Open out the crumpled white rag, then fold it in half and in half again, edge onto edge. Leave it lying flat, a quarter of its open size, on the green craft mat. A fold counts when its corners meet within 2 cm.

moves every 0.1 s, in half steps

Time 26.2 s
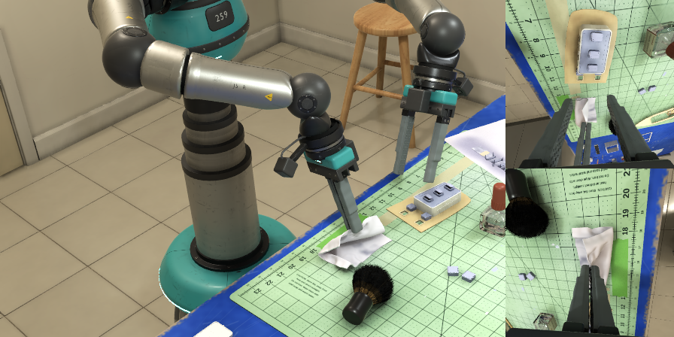C532 R523689508527595485446527580002e441616526 L546683526474588460568487428046e549628617

R483488527475498483500e452478493 L486510451494506490496
R483492527475498482500e456490495 L488508459494506490500
R484494528475500482500e464504496 L491506467494504493500
R486496524476500484500e472506498 L494506475498502495500
R489496519480500486500 L495506482499502497500
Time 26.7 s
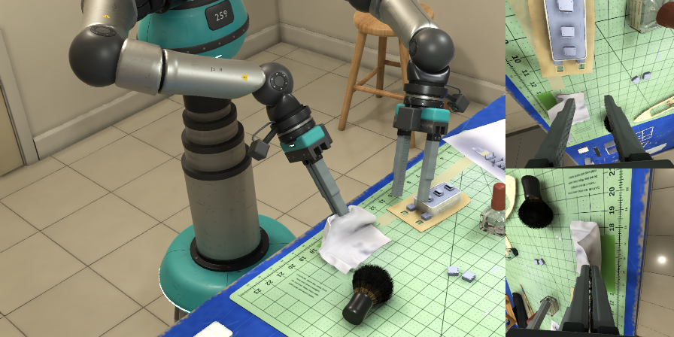C532 R518687515541584464453553570002e430614525 L543685516478588457564479426042e540628607

R493496510488500492500 L497502492499502497500
R498498504 L499498497498500499497
hold
hold
hold
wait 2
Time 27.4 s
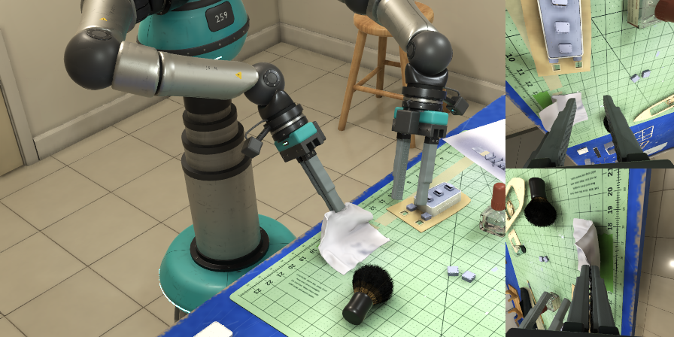C532 R517686517544580460455559567002e429615525 L543685515479587456563478426039e539628607

L479510492500498504488
L457520484499494511470
L440528476499490515500
L435530474501488516481
L446534479499490511500
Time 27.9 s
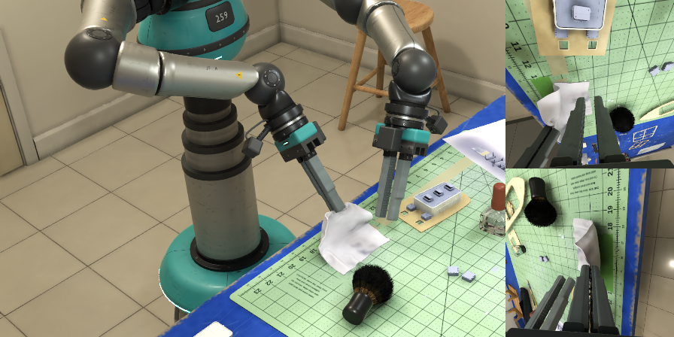C532 R517686517544580460454559567002e429615525 L531691510473585455570485430008e534632603

L464534483497492505500
L481534489495496502500
L489530490495496497500
L495520496
hold
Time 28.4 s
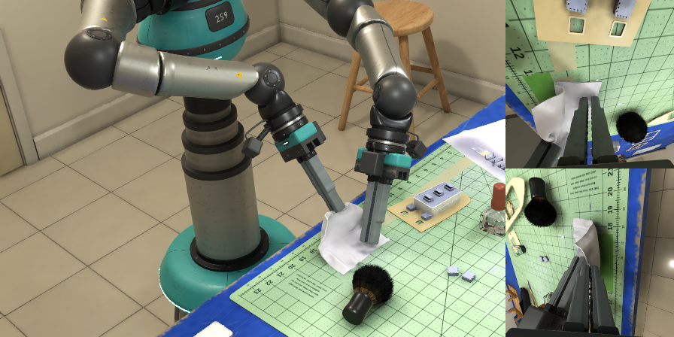C532 R517686517544580460454559567002e429615525 L526698507474583451573483434004e532637603

L500502500
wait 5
L500504500
hold
hold
R489510499496494494500
R478520500492486489500
R472526502490484489500
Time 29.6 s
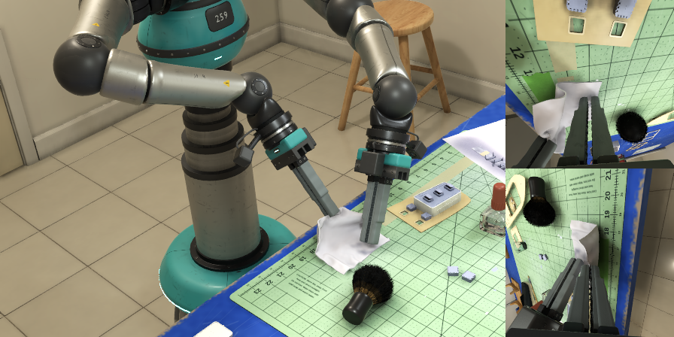C532 R514689517551576460453563562002e424617525 L526698507474583451573483434004e531637603

R478526505489486490500
R483524507493492492500
R487522509494498493500
R489522510495500496500
R491522509495500497500
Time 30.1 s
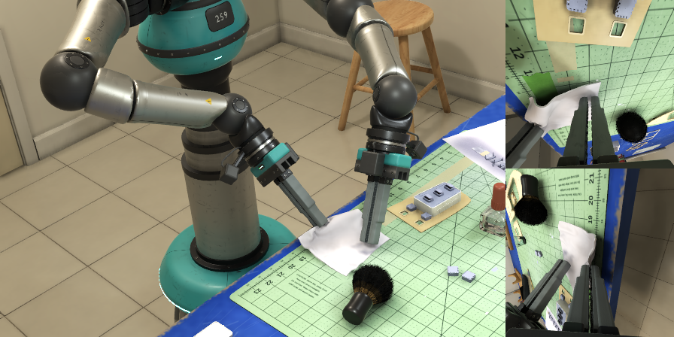C532 R510695519557570458455570555002e417623526 L526698507474583451573484434004e531637603

R496514505
hold
R500500500
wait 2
R501498498500500500511 L500502500
R497494501
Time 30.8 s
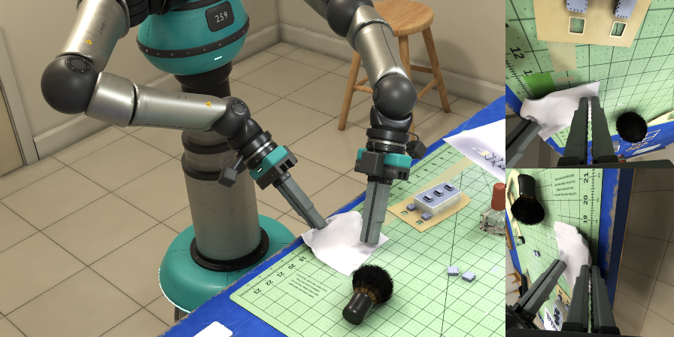C532 R510696519557570457455571555008e417625526 L526698507474583451573484434004e532637603

R487482509 L500500500
R479470517502500501505
R482468514505500509500
R489472508508502520506 L500498500
R499478506514502527500
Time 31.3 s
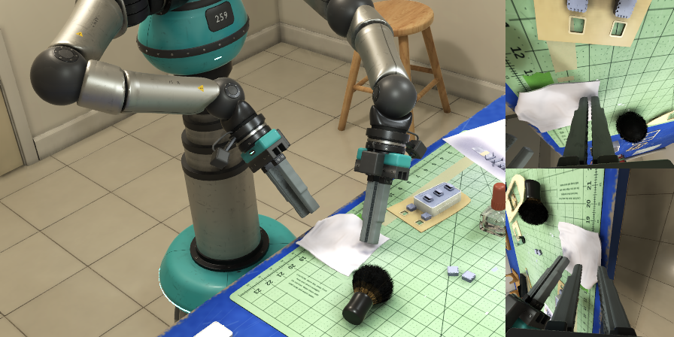C532 R506689522552575459451565557024e415619526 L525698507474583451573484434004e532637603

R502480501516502532506e546448496 L500496500
R504482495517502535500 L502490501502502501500
R505484489518502531508 L505480503502502501504
R510490469526500524500 L507468508504502502500
R516494448533498515508 L510456511508502502520
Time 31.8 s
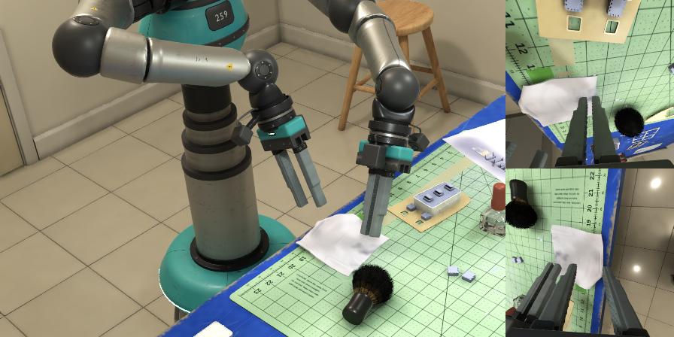C532 R507685519528592474436539567038e426609525 L526694508473584453572485433006e533635603

R520498434532496511500 L515460514514502493500
R519500432533496509506 L515470516518500482531
R516500434531496508500 L514478518519496478500
R515500441525496508500 L514480518518496480500
R513500449522498506503 L511484514515498483513
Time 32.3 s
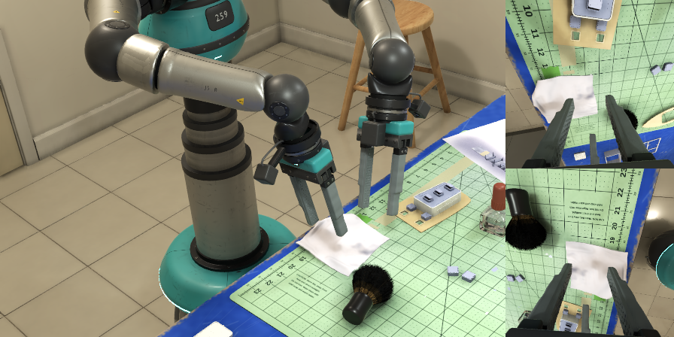C532 R512684502520598503431512572052e439613526 L530686512486593466571485432046e532626600

R510500460515500505500 L510488511510498487500
R506500474510500502500 L508492506508498493500
hold
hold
R499500497 L499500502
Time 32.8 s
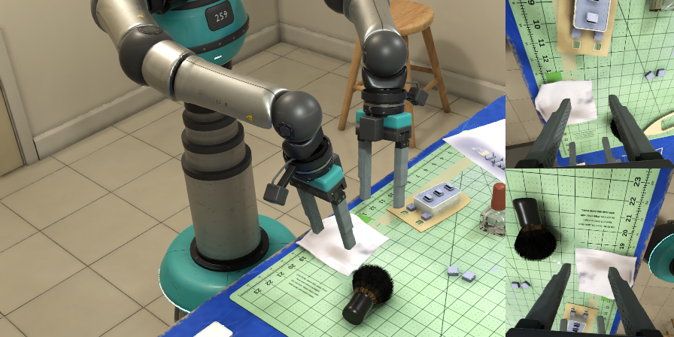C532 R514684497518598512431503572055e449617528 L532684514492595471571485431055e530623598

hold
L500500500
hold
R502500501500500500484 L500500500498500499489
R505508503498500499500 L496508498492500503500
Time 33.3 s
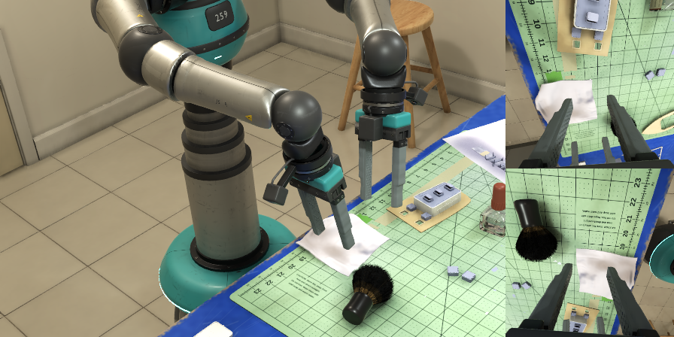C532 R514685496518598512431504572046e449617528 L532684514493595470571484432045e530623599

R511518505496500498462 L494516495488498507476
R514528507495502497500 L491522491480498510500
R515532505493502497476 L487524490473498514474e543534540
R511532505 L486528491473498516500e537536542
R507528503497500496500 L486528491476498513491
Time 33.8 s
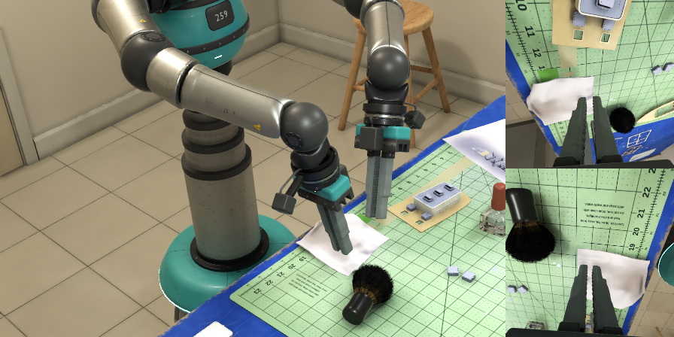C532 R517691498520598507432508573007e449619528 L529690512484587453574479436009e540631608

R504526502 L492530494483498507500
R500526500 L496530498491498505500
R503522499 L498532499
R500518500 L501530498
R500510500 L500518500
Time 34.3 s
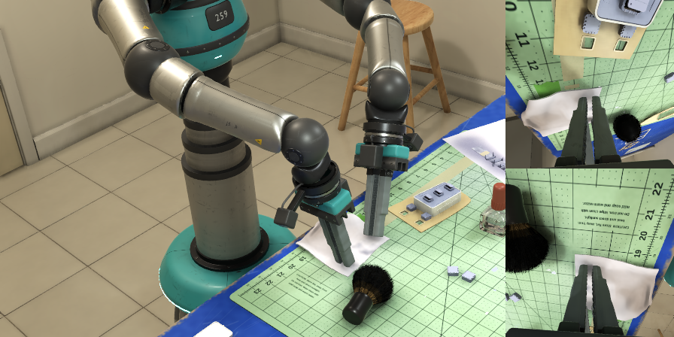C532 R518698498521598507432510573007e450623529 L528698511480582446576478439007e540638611

hold
R500502500499500502497
hold
R500500500500500500506
hold
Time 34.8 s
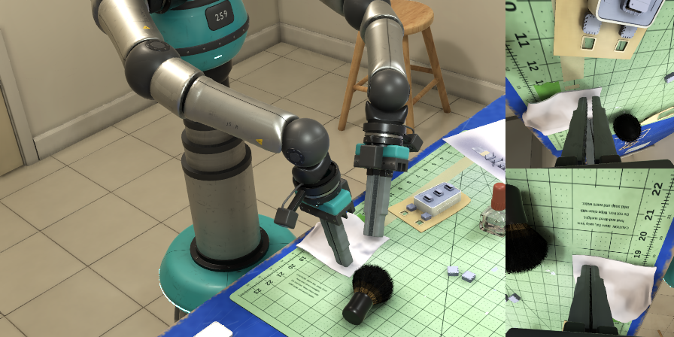C532 R518698498521598507432509573005e450623529 L528698511480582446576477439007e540638611

hold
R500500500500500500497
hold
R501500498500500500507
hold
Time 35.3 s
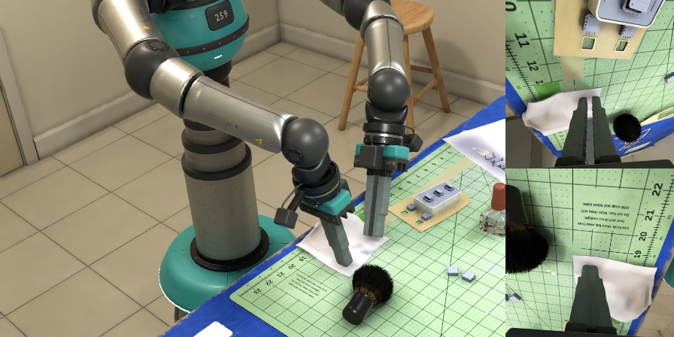C532 R518698498521598507432510573003e450623529 L528698511480582446576477439007e540638611

R500502500
R500504500
R500504500
R502504501 L502504501
R504504495 L507504494
R509504491 L512504488
R510504489 L516502485
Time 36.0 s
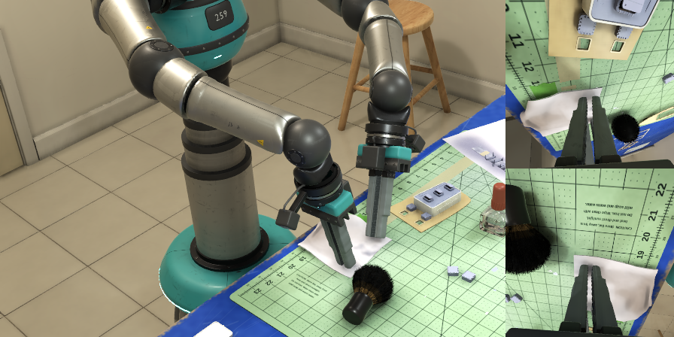C532 R519698497521598507432509573005e452624530 L529698510480582446576478439007e539638609

R510502489 L518500486
R510502487 L518500486
R510502489 L516500485
R505502494
hold
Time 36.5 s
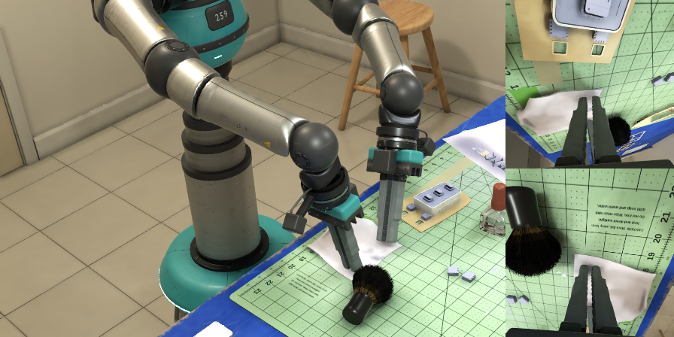C532 R521698495521598507432509573005e457625532 L533698506481582446576478439007e534637605

L501500498
R501502498
hold
hold
R501490498 L500480500
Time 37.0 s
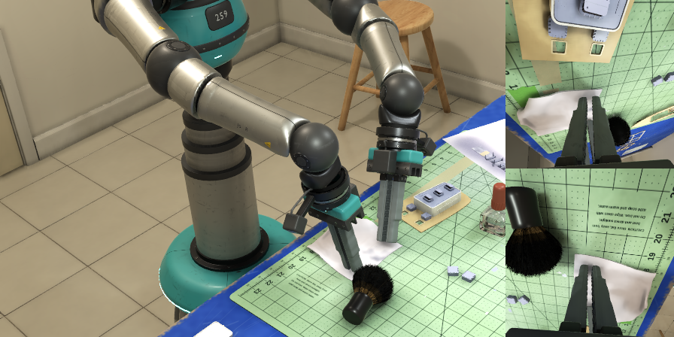C532 R521698495521598507432509573005e457625532 L533698506481582446576478439007e534637605

R501476498500500500509 L502460501501500498518
R498464499 L504454506508500493500
R495458497502500501533 L506460512516500485538
R489458495504500502500 L509466513522502482500
R487462494505498503532 L511472514522502482529
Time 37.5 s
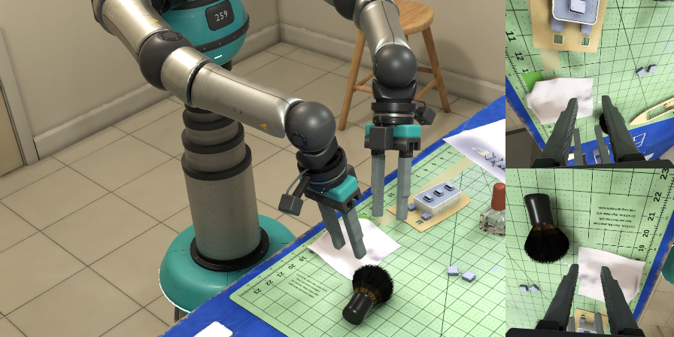C532 R519688494520598508432508573037e455621531 L535687509490589456573477436039e535629603

R486470493 L507478512518500484500
R491478496504500502500 L506484510511498490500
R495490497 L502492505507500494500
R500498500
L500500500
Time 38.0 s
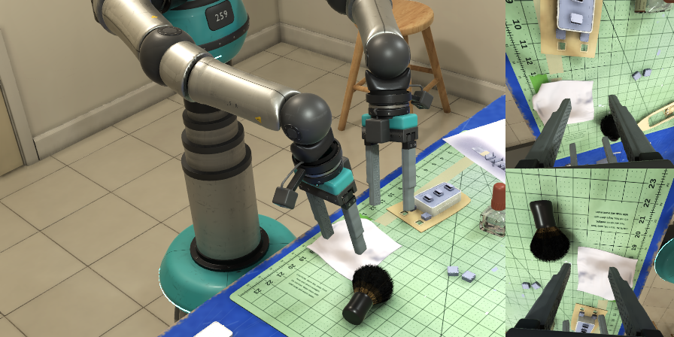C532 R518684493519598511431505572055e456619531 L536684510496593464571477434055e531624600

hold
L500500500499498502500
L495504502498492504500
L489506504497484505496
L486508507498476508500
L483508507498472510494
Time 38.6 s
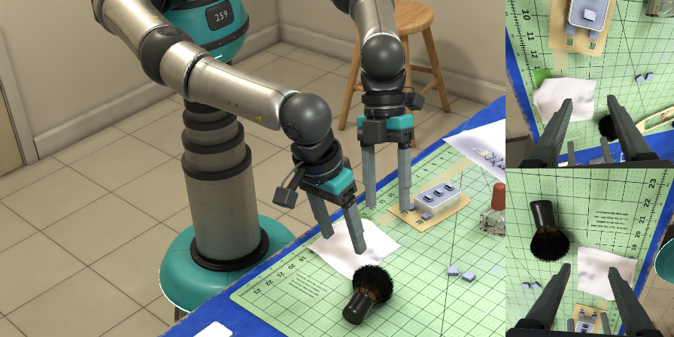C532 R518684493519598511431505572055e456619531 L534685511497592462579479442051e534625602

L480510508498468510500
L480510508498468510497e516498512
L480510508497468512500e515502511
L480508508497466512497e513502510
L480508508497466512500e509506509
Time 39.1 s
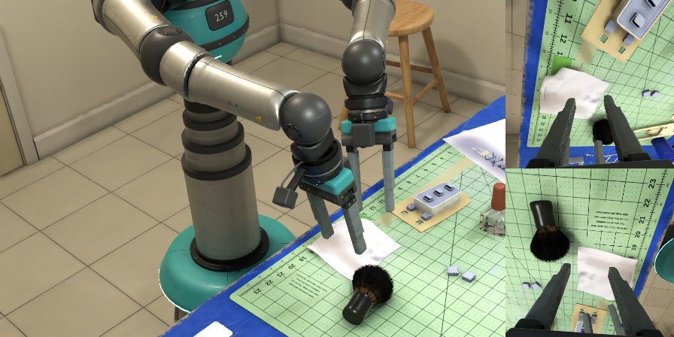C532 R518684493519598511431505572055e456619531 L529687513499591459593486466041e538626605

L480510508498468510497
L482510509498468510500
L482512509497468512497
L482510509497468512500
L483508507498470510500
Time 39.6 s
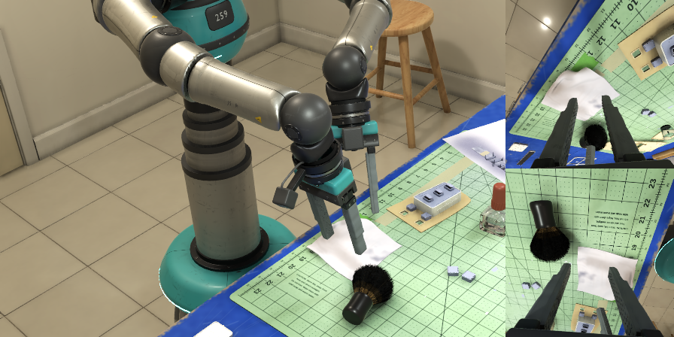C532 R518684493519598511431505572055e456619531 L523690516503590457600496499035e540629607

L486508507498476508500
L489506504499484506500
L496502503
L497500501500498500500
hold
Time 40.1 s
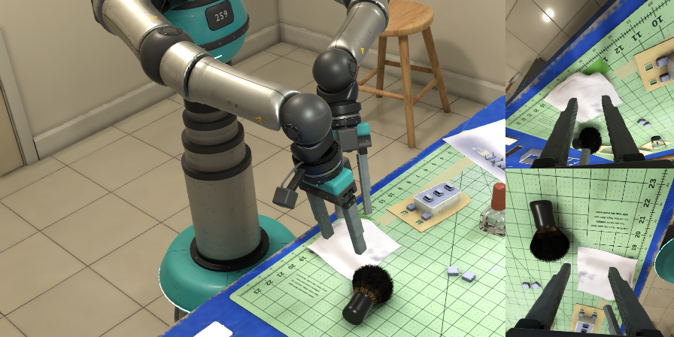C532 R518684493519598511431505572055e456619531 L521692517505590456599500512035e540630607

hold
R503504508498508504496 L500498504498502499500
R505506518499518506490 L501498512497502501504
R507508528499526506500 L503498517496504500500
R508510535498530508494 L502498519496504500504
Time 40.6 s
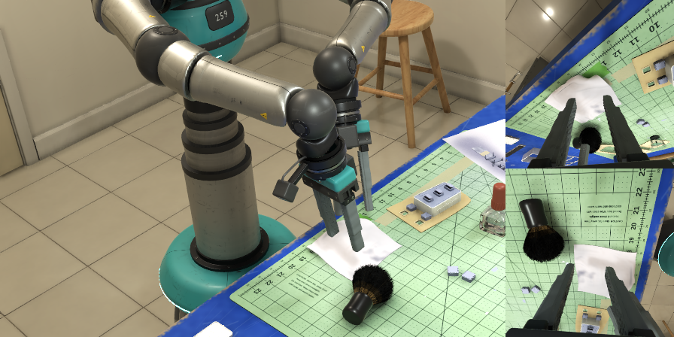C532 R519685496516598508440503580045e454618530 L521691519505589455599500511039e542630610

R507512537498534508500 L500498524496506500500
R510512536500534509494e502486501 L500496529496506500505e526494528
R510514536500534509500 L501496531494506499500
R509512537499534511494 L501496529494506499505
R507512537499536511500 L499498530494506499500
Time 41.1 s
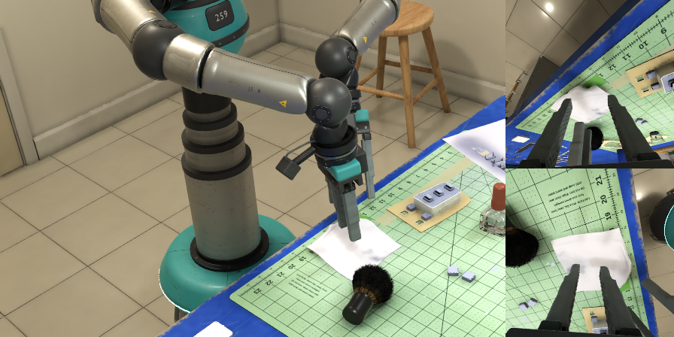C532 R521689506509600503468500595027e454616530 L521690527503586450600500505053e549630618

R509512537500536509494 L500496529494508499503
R509512537498534508500 L501498527494506499500
R508512535498532508497 L501498525496506500503
R507516528501526507500 L499498520496504500500
R504520520500518504500 L501498516496504500500
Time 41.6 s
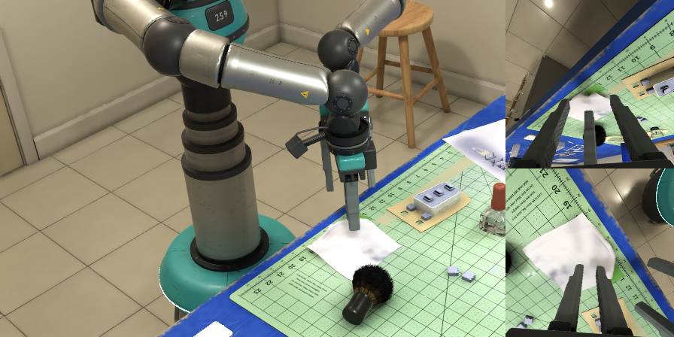C532 R523692515501600500497500600018e459616532 L521689534500583445600500500059e554631626

R501528512501510503500 L498498513
R500530504 L500498509
R500520500500500500500 L500500504
hold
R500500500
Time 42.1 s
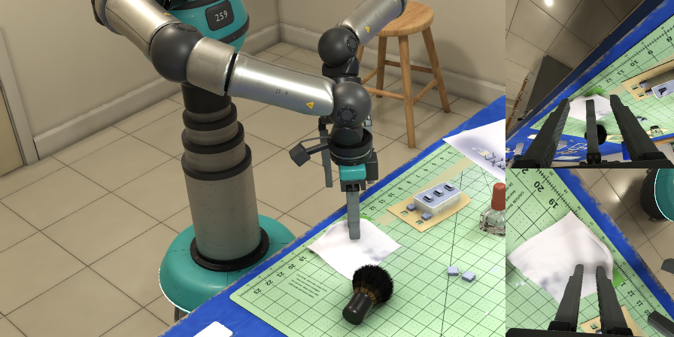C532 R523698517500600500501500600018e460619533 L521689536499583444600500499059e555631628

hold
hold
R500502500
R500504500
R500506500
R500506500500500500494
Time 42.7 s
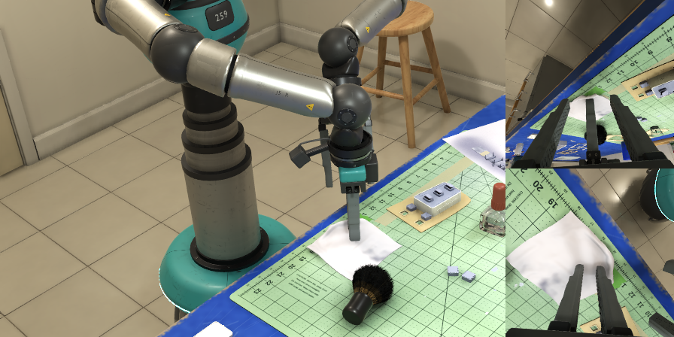C532 R523699517500600500501500600017e460619533 L521689536499583444600500499059e555631628

R500504500
R500506500
hold
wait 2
R499506502500500500495
hold
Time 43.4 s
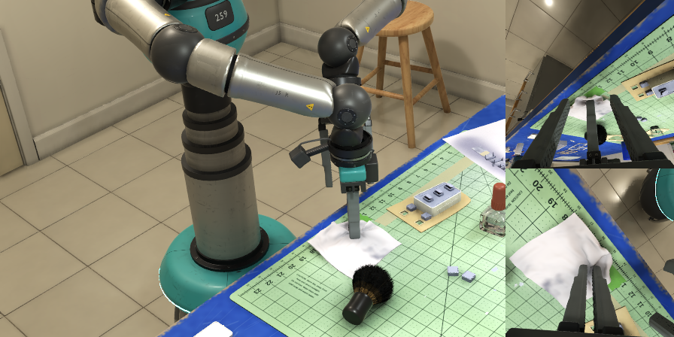C532 R523699517501600500501500600005e460619533 L521689536499583444600500499059e555631628

hold
R498506499500500500503
R498506499499500502495
hold
hold
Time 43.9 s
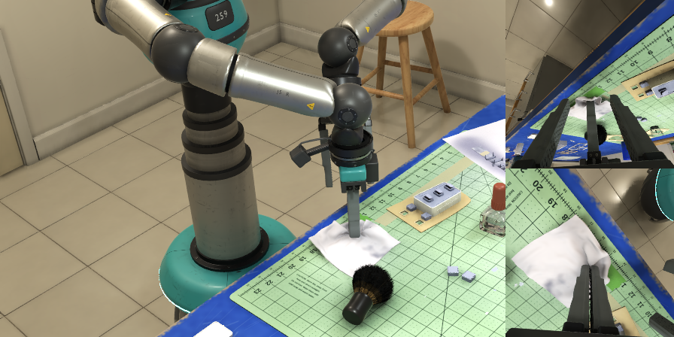C532 R523699517500600500502500600002e460619533 L521689536499583444600500499059e555631628

hold
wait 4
R499494497511500492500
R498482495523500484500
R497476492526500482500
R498478495526500482500
